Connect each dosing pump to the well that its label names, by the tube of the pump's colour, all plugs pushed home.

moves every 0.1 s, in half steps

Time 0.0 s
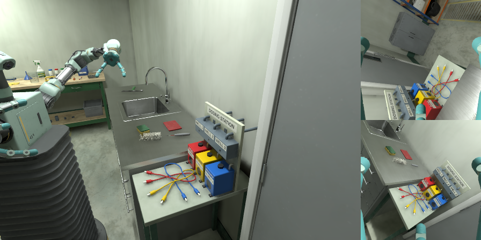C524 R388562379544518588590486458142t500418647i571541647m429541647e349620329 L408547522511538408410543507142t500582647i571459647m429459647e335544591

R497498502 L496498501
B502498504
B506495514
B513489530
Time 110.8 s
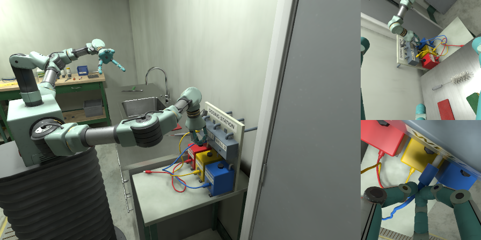C524 R523626461516598507539500408000t500487645i504505642m498502646e473577399 L402547553557538427420543459142t500582647i571459647m429459647e304545574

R512494499498492501500
R507492500498492501500
R504494499t500527482i478485479m533480466
Rt500530479i475483474m536479460
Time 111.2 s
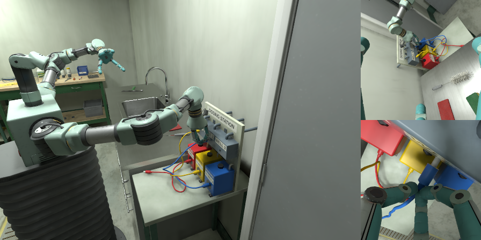C524 R524626461515599506542499409000t500487645i504505642m498502646e474576401 L402547553557538427420543459142t500582647i571459647m429459647e304545574

Rt500533476i472481469m538477454
Rt500534474i471480466m539476451
hold
hold
R506498501506500484500
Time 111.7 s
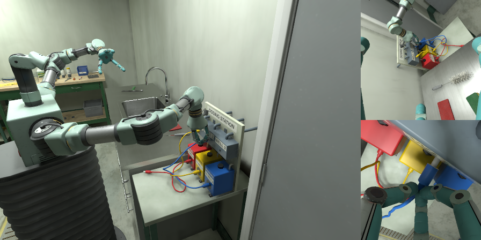C524 R525626461515599506543499409000t500487645i504505642m498502646e474576401 L402547553557538427420543459142t500582647i571459647m429459647e304545574

R511498502512500471500
R515498504516500463500
R521496506516500463500
R522494507511500473500
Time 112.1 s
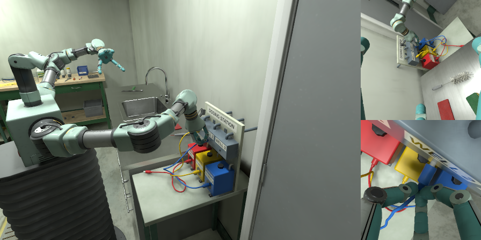C524 R526626462532594513542498409000t500487645i504505642m498502646e473579394 L402547552557538427420543459142t500582647i571459647m429459647e304545574

R529492507
R536492510i470480466
R539494512
R539494512
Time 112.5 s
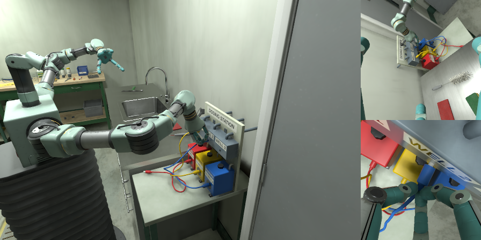C524 R526625462534593514542498409000t500487645i504505641m498502646e473580393 L401547552557537427420544459142t500582647i571459647m429459647e305545574

Ri471480468
hold
hold
R541498511
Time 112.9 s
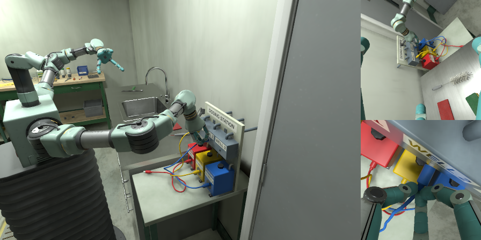C524 R527625462534593514542498409000t500487645i504505641m498502646e473580394 L401547552557537427420544459142t500582647i571459647m429459647e305545574

R543498514
R545498513
hold
hold
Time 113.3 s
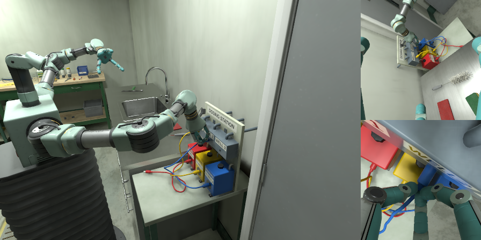C524 R527626463533593514543498410000t500486645i504505641m498502646e473580395 L400547552557537427420544459142t500582647i571459647m429459647e305545574

Rm540477451
R539496508
hold
R532496505
R520498501
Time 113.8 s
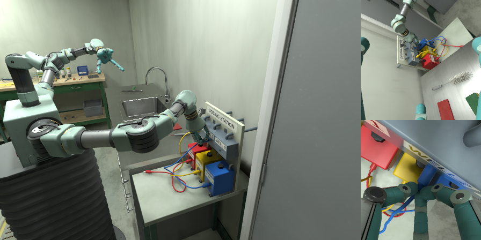C524 R527626463534593514543498410000t500487645i504505641m498502646e473580395 L401547552557537427420544459142t500582647i571459647m429459647e305545574

R509498496
R497500492503502493500
R492500491
hold
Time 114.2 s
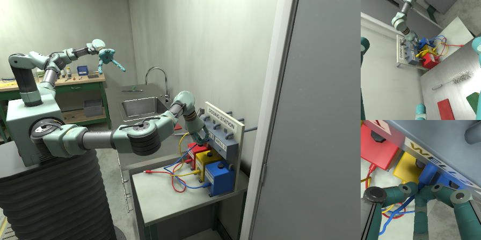C524 R527626463536592515542498409000t500487645i504505641m498501646e473580392 L403548553557538427420543459142t500582647i571459647m429459647e305545574

hold
hold
hold
hold
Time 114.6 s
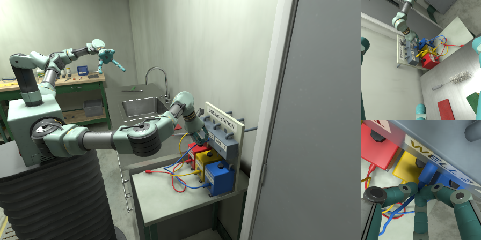C524 R527626462537592515542498409000t500487645i504505641m498501646e473580391 L402547553557538427420543459142t500582647i571459647m429459647e304545574

Rt500534475m539477452
R495496496t500526483i478485480m530482468
R494492494t500508495i496496497m507496491
R492488496t500495501i511504505m487507500
R489484495t500493502i512505505m483509501
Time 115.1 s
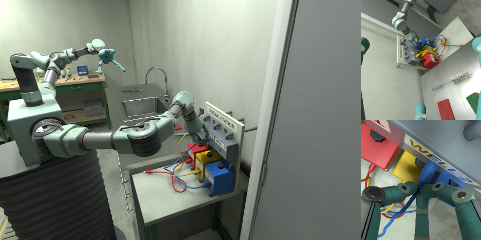C524 R526626462537592515542498409008t500484646i509506644m493505645e473580390 L403547553557538427420543459142t500582647i571459647m429459647e304545574

R488482496t500493502m482508502
R491484497t500496501m491505501
Rt500499500m498501501
Rm501499500
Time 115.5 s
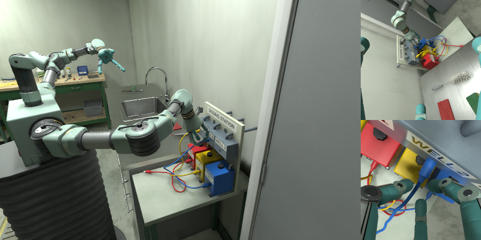C524 R525623461537592515542498409026t500479647i517510646m481511647e472579390 L402547552557538427420543459142t500582647i571459647m429459647e304545574

hold
hold
hold
R496492498t500496500i504502500m497502500
R493484497
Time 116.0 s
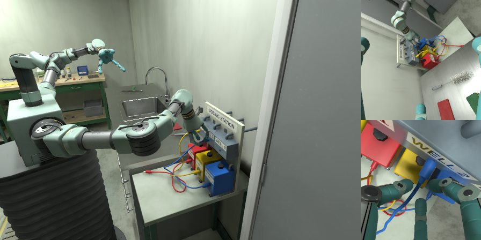C524 R525623462537592515542498409027t500478647i518511646m481511647e472579390 L402547553557538427420543459142t500582647i571459647m429459647e304545574

R487468494t500497500
R474454491500496500500
R451446484501484504500
R427448481499470510500
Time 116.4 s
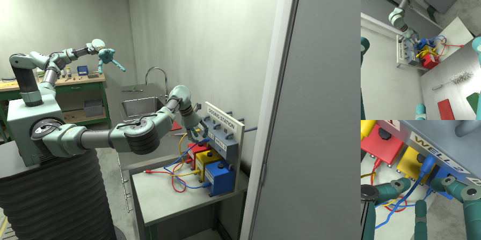C524 R522618461536592516544498410033t500475647i521512646m479512647e471576388 L402547553557538427420543459142t500582647i571459647m429459647e304545574

R405462484499452517500
R390482489499438520500
R386504499497428524500
R386520506495424525500
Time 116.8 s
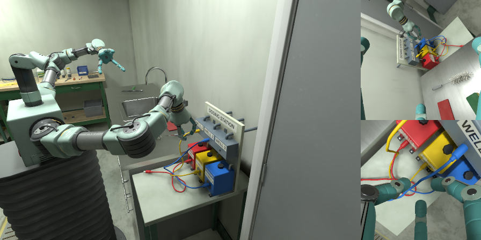C524 R505614459521595524569503427033t500475647i521512646m479512647e469574381 L402547552557538427420543459142t500582647i571459647m429459647e304545574

R392536514492422524500
R394548521489422524500
R394562525487422523500
R397574526484424520500
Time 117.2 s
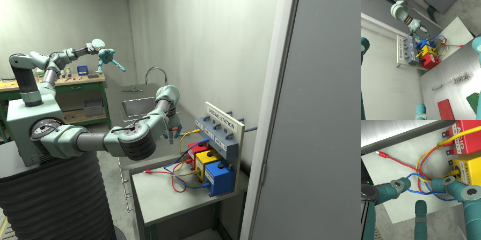C524 R488621462498597523592511463033t500475647i521512646m479512647e470576382 L402547553557538427420543459142t500582647i571459647m429459647e304545574

R402590527483426518500
R408606528482428517500
R418622526483436514500
R429634523485444510500
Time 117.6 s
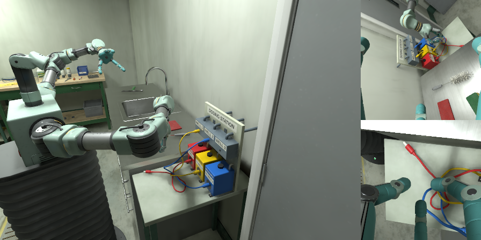C524 R472638466482598508598518501033t500475647i521512646m479512647e473581391 L402547553557538427420543459142t500582647i571459647m429459647e304545574

R445642518488458508500
R457640512493470504500
R473618506497484502500
R484590501
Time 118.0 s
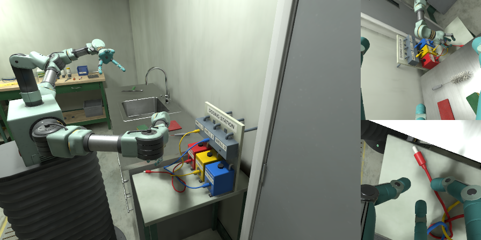C524 R464660469477597498595522520033t500475647i521512646m479512647e475592400 L402547553557538427420543459142t500582647i571459647m429459647e304545574

R493552500
hold
hold
hold
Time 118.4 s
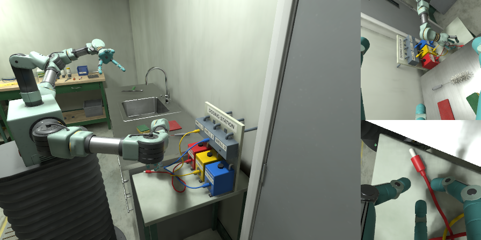C524 R464667469478597498595522520033t500475647i521512646m479512647e475596401 L402547553557538427420543459142t500582647i571459647m429459647e304545574

hold
R493510500
R489522502
R483540504
R482548505
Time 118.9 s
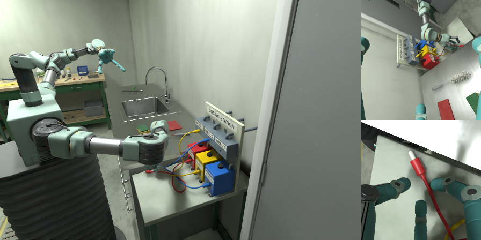C524 R462670469478597498595522520033t500475647i521512646m479512647e474597401 L402547553557538427420543459142t500582647i571459647m429459647e304545574

R483550504
R488542503
R493532500500500500500
R494520499
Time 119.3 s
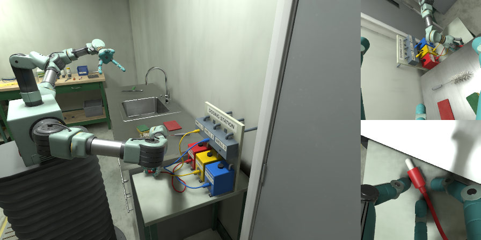C524 R460678470478597498595522520033t500475647i521512646m479512647e474602403 L402547553557538427420543459142t500582647i571459647m429459647e304545574

hold
R496508498
hold
Rm498502502
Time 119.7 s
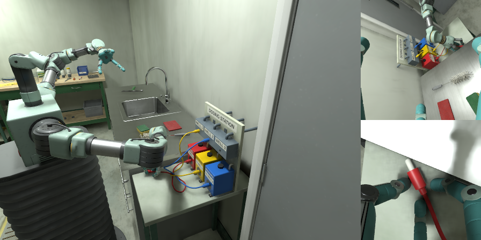C524 R460678470478598499596522520031t500475647i520512646m480510645e474602403 L402547553557538427420543459142t500582647i571459647m429459647e304545574

Ri501501501m498503502
hold
Rt500506500i497499501m502500502
hold
Rt500506499i497498500m503500501
Rt500506500i496498501m504499501
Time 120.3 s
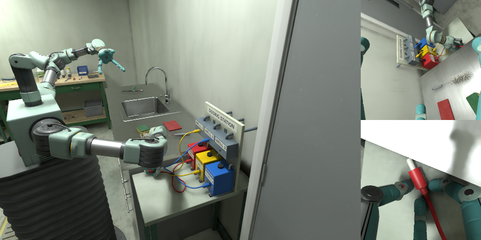C524 R460678471478598499596522520023t500481647i518510646m482509646e474602403 L402547553557538427420543459142t500582647i571459647m429459647e304545574

Rt500505500i496498500
Rt500505500m503500501
Rt500499500i501501501m504499501
Ri501501500
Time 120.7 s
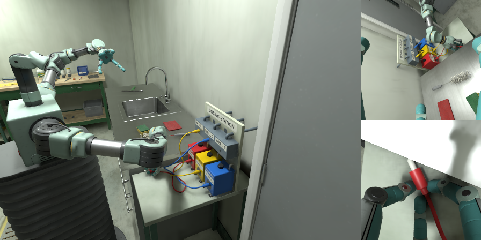C524 R460678471478598499595522520016t500484647i516509646m487507646e474602403 L402547553557538427420543459142t500582647i571459647m429459647e304545574

Rt500499499m504499500
Rm504499500
Ri501501501
Ri502501501m503499501
